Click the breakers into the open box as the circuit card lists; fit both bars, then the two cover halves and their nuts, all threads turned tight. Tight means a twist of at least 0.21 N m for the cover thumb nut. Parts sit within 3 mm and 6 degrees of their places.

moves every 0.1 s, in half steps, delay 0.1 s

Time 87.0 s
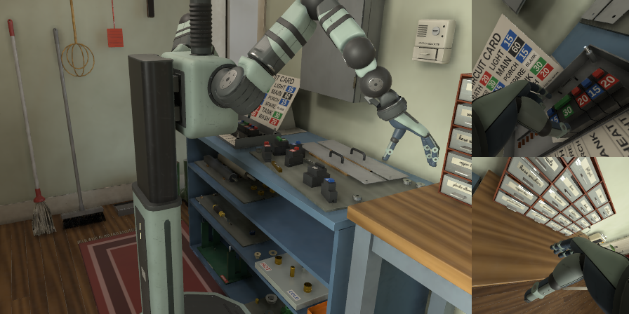C520 R601580474500600500598500479081t513490603i518589604m503590605r489590602e552496525 L510615709500600500423500436039t512496604i512426605m505463562r491466554e457512671

L535496377500454500500
L535498377500454500500e602462448
L533500381498454500500e606480448
L533500383498452500500e606500450
L533500385500452500500e615506431
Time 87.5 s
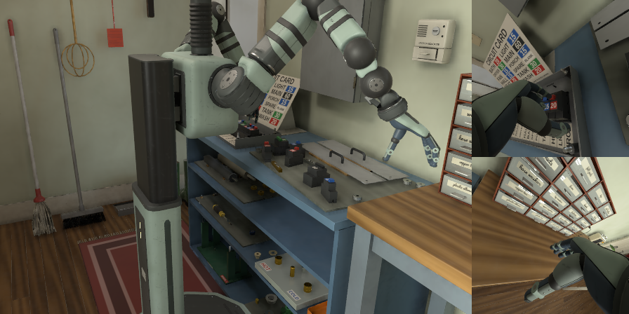C520 R601581473500600500598500479081t513490603i518589604m503590605r489590602e552496525 L519614679500600500454500411039t512496604i512426605m505463562r491466555e477505661

L533500383500452498500e621502400
L533502383500452498500e605502385
L531504387500452500500e580508391
L524510402500458500500e557514413
L518514424500468500500
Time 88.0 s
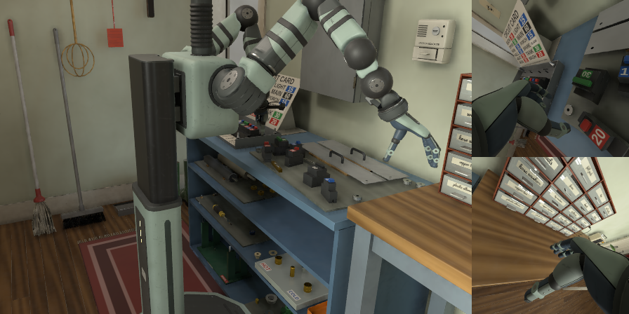C520 R601581473500600500598500479081t513490603i518589604m503590605r489590602e552496524 L530615646500600502500502400039t512496604i512426605m505463562r491466555e510510632

L512520451500478500500
L506522473500486500500
L501514488
L500506496
hold
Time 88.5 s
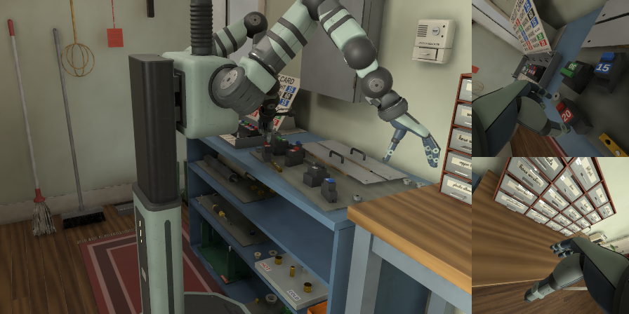C520 R601581473500600500598500479081t513490603i518589604m503590605r489590602e552496525 L532618638500600502512502401039t512496604i512426605m505463562r491466555e515514625

hold
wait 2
L496502504
L496504504
hold
hold
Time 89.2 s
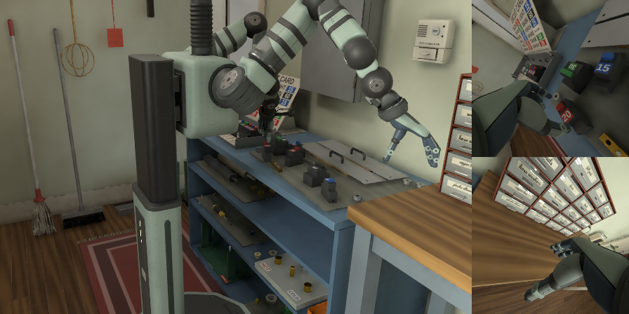C520 R601581473500600500598500479081t513490603i518589604m503590605r489590602e552496525 L532618638500600502512502401039t512496604i512426605m505463562r491466555e515514626

L498502502
hold
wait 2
L496514500t500496500i500505500
L496526500t500495500i500507500
L498534500498498500500t500495500
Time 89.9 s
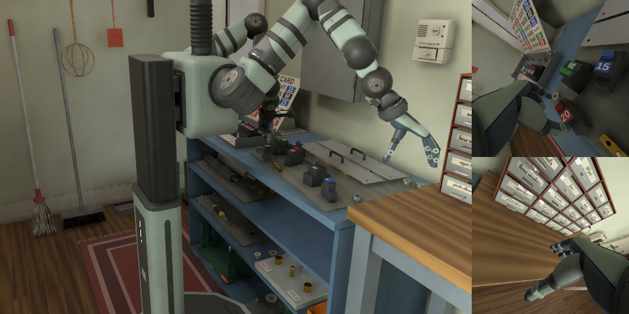C520 R601581473500600500598500479081t513490603i518589604m503590605r489590602e552496524 L532620638500600502512502401036t513494604i512428605m505463562r491466555e516515626

L498534500t500496500i500506500
L496530502t500496500i500505500
L496522502t500496500i500505500
L498512500t500501500i500505500
Lt501493500i501506500
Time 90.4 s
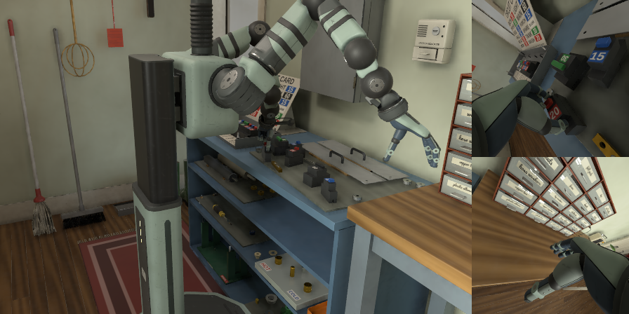C520 R601581473500600500598500479081t513490603i518589604m503590605r489590602e552496525 L532627639500600501513501401028t512490604i512436605m505463562r491466555e519521626

Lt502476496i503521495m500500498r500500498
Lt504462488i506534487m500500497
Lt504459485i506537483r500500498
Lt504458484i507539482m500500497r500500498
L496504500r500500498
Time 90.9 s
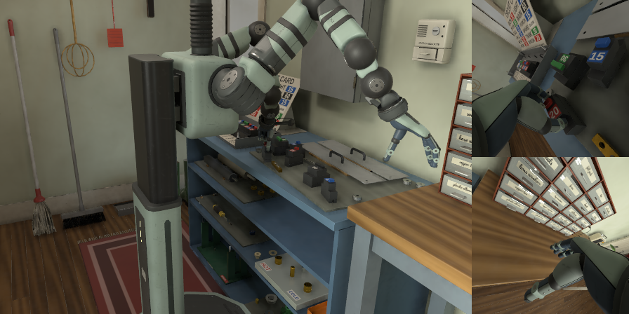C520 R601581473500600500598500479081t513490603i518589604m503590605r489590602e552496525 L532627638500600501512501401024t513487604i512437605m505463558r491466553e519521625

Lm500500497r500500498
Li507540481r500500498
hold
L496500502t504459483m500500498r500500498
L496482504500502500500
L495460510500504500500m500500498r500499498
L489436533500512498500
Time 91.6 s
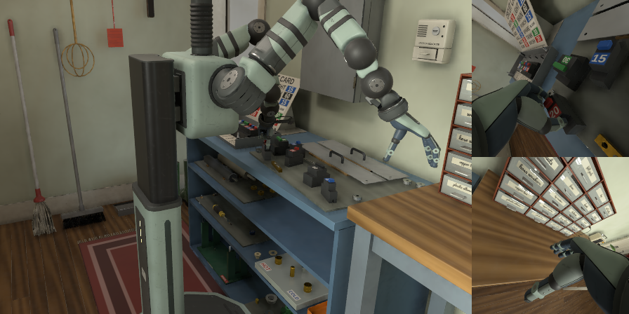C520 R601581473500600500598500479081t513490603i518589604m503590605r489590602e552496525 L532623640500600501511501401024t513486604i512437605m505463554r491466549e517517626

L481424560498522498500
L471434591498532500500m500499499r500499498
L465454611498538500500e388448601
L461474621496542500500e369470617
L460488626496544500500
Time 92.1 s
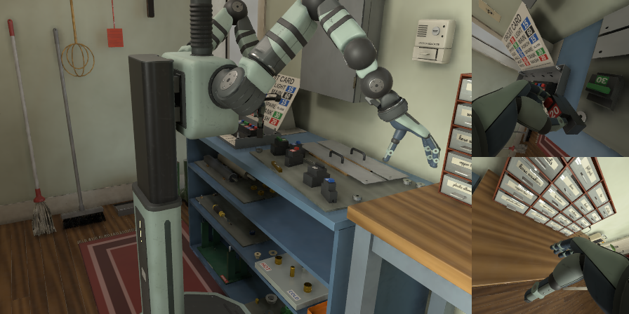C520 R601581473500600500598500479081t513490603i518589604m503590605r489590602e551496525 L525608661500600498485498401024t513486604i512437605m505462553r491464547e498503643

L460492628498546500500
L459496624498546502500
L458498626498546502500
L459500624498546502500
L462500625498548504500
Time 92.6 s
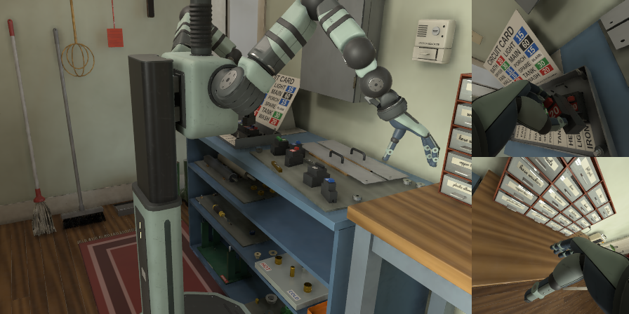C520 R601580474500600500598500479081t513490603i518589604m503590605r489590602e551496524 L513606699497600494441494419024t513486604i512437605m505462553r491464547e449512671

L461500623498546504500
L462500625498546504500
L463504619498544502500
L466516603498538502500
L472532580500530502500
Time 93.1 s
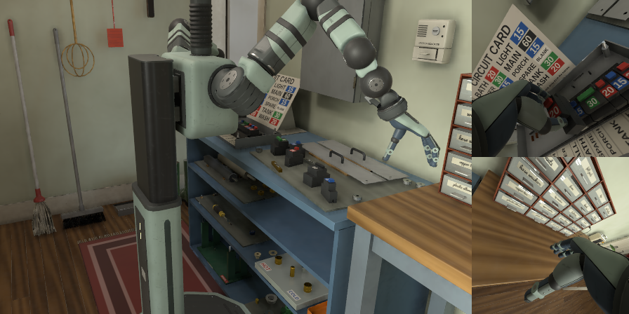C520 R601581474500600500598500479081t513490603i518589604m503590605r489590602e552497525 L503607732491599494414490451024t513486604i512437605m505462553r491464547e446523676

L484550547502516502500
L491560517502506500500
L498552500
L500538498
L500518498
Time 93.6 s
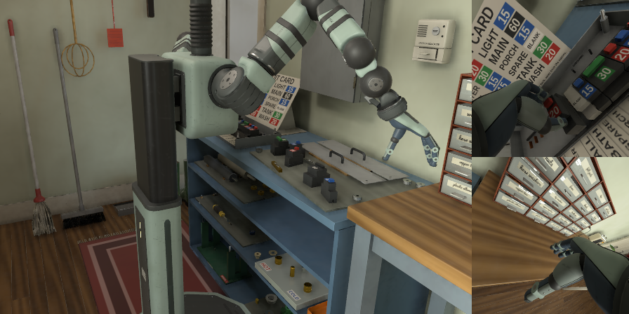C520 R601580474500600500598500479081t513490603i518589604m503590605r489590602e551496524 L501620738490599495410489458024t513486604i512437605m505462553r491464547e450533680

hold
L500500498
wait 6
L500500496
L502498494
hold
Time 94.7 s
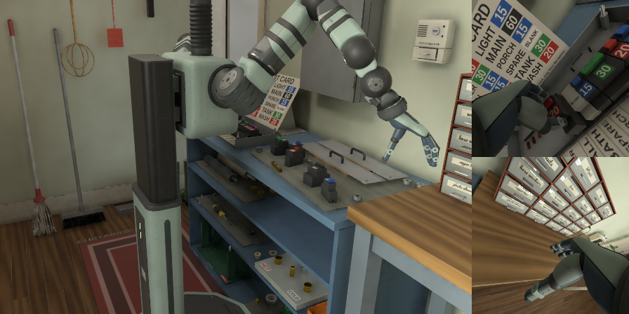C520 R601580474500600500598500479081t513490603i518589604m503590605r489590602e552496525 L501622738491599495410489458024t513486604i512437605m505462553r491464547e451535681

hold
hold
L505502490
L509506483
L507510485
